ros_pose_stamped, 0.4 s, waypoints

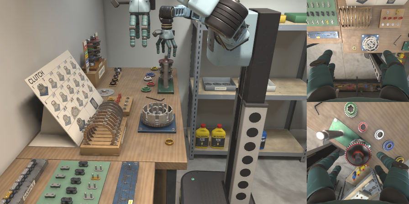R 330 -223 187, 1 1 -100, 62 -79 0, 85, tips 18 -50 131, 19 51 131, -19 51 131, -19 -51 131. L 404 380 387, 0 0 -100, 0 -100 0, 112, tips 19 66 131, 19 -66 131, -19 -66 131, -19 66 131. Base. Camera 304 1255 561, 6 -91 -42, -100 -7 0
right_pose: {position: {x: 0.3295, y: -0.2229, z: 0.1870}, orientation: {x: -0.945, y: -0.328, z: -0.005, w: 0.001}}
right_gripper: {position: 0.0847}
right_thumb: {thumb_x: 0.0185, thumb_y: -0.0502, thumb_z: 0.1313}
right_index: {index_x: 0.0186, index_y: 0.0507, index_z: 0.1309}
right_middle: {middle_x: -0.0186, middle_y: 0.0505, middle_z: 0.1307}
right_ring: {ring_x: -0.0186, ring_y: -0.0507, ring_z: 0.1309}
left_pose: {position: {x: 0.4036, y: 0.3797, z: 0.3865}, orientation: {x: -1.000, y: 0.000, z: 0.001, w: 0.000}}
left_gripper: {position: 0.1117}
left_thumb: {thumb_x: 0.0186, thumb_y: 0.0661, thumb_z: 0.1310}
left_index: {index_x: 0.0186, index_y: -0.0661, index_z: 0.1311}
left_middle: {middle_x: -0.0186, middle_y: -0.0661, middle_z: 0.1311}
left_ring: {ring_x: -0.0186, ring_y: 0.0661, ring_z: 0.1310}
base: {forward: 0.0000, left: 0.0000, turn_left: 0.000}

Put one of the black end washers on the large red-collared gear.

right_pose: {position: {x: 0.3298, y: -0.2230, z: 0.2017}, orientation: {x: -0.945, y: -0.328, z: -0.003, w: 0.001}}
right_gripper: {position: 0.0846}
right_thumb: {thumb_x: 0.0184, thumb_y: -0.0504, thumb_z: 0.1308}
right_index: {index_x: 0.0186, index_y: 0.0506, index_z: 0.1310}
right_middle: {middle_x: -0.0186, middle_y: 0.0510, middle_z: 0.1308}
left_pose: {position: {x: 0.4039, y: 0.3797, z: 0.3865}, orientation: {x: -1.000, y: 0.000, z: 0.001, w: 0.000}}
base: {forward: 0.0000, left: 0.0001, turn_left: 0.000}
